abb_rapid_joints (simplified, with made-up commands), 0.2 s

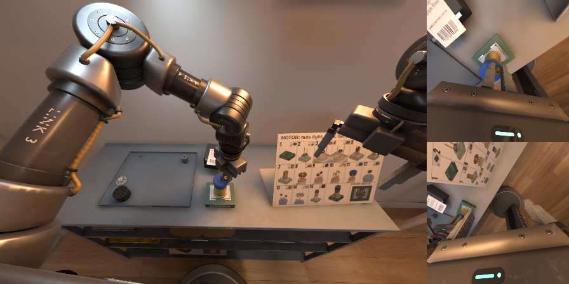R joints 149 41 -113 133 -74 44 -141, 360 -267 339, 0 0 -100, -64 -77 0, 110. L joints 118 -4 -116 106 -56 20 -29, 437 -11 144, 0 0 -100, -75 -66 0, 14. Torso joints 688. Base. Camera 133 9 590, 73 8 -67, 11 -99 0
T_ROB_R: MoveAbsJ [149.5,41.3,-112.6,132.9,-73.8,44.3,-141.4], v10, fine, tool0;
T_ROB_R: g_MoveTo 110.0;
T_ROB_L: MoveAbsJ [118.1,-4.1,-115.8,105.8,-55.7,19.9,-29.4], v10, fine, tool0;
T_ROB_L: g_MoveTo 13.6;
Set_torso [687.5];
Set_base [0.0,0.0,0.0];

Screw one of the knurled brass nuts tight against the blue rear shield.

T_ROB_R: MoveAbsJ [149.5,41.2,-112.6,132.9,-73.7,44.3,-141.4], v10, fine, tool0;
T_ROB_L: MoveAbsJ [120.1,-5.1,-118.2,106.5,-52.2,20.8,-57.6], v50, fine, tool0;
T_ROB_L: g_MoveTo 0.3;
